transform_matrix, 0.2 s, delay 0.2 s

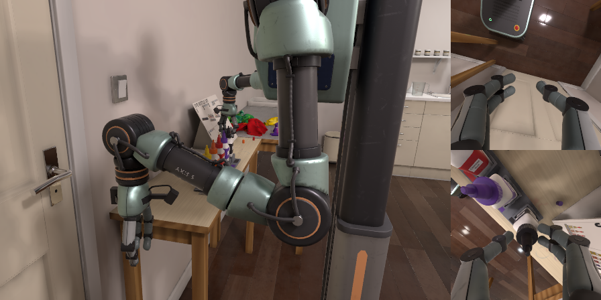R 380 -723 144, 0 0 -100, 80 -60 0, 39, tips 0 -29 145, 12 27 146, -12 27 147. L 328 253 135, 0 0 -100, -22 98 0, 34, tips 0 26 145, 12 -25 146, -12 -25 146. Base. Camera 29 759 513, 23 -93 -28, -97 -24 2
right matrix: 0.595 0.804 -0.001 0.380 0.804 -0.595 -0.003 -0.723 -0.004 0.001 -1.000 0.144; gripper: 0.039; thumb: 0.000 -0.029 0.145; index: 0.012 0.027 0.146; middle: -0.012 0.027 0.147
left matrix: -0.976 -0.219 -0.005 0.328 -0.219 0.976 0.001 0.253 0.004 0.002 -1.000 0.135; gripper: 0.034; thumb: 0.000 0.026 0.145; index: 0.012 -0.025 0.146; middle: -0.012 -0.025 0.146
base: 0.000 0.000 0.000

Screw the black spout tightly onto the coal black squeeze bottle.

right matrix: -0.252 0.968 0.000 0.380 0.968 0.252 -0.001 -0.725 -0.001 0.000 -1.000 0.144; middle: -0.012 0.028 0.146
left matrix: -0.976 -0.219 -0.004 0.328 -0.219 0.976 0.000 0.253 0.004 0.001 -1.000 0.135; middle: -0.012 -0.026 0.146
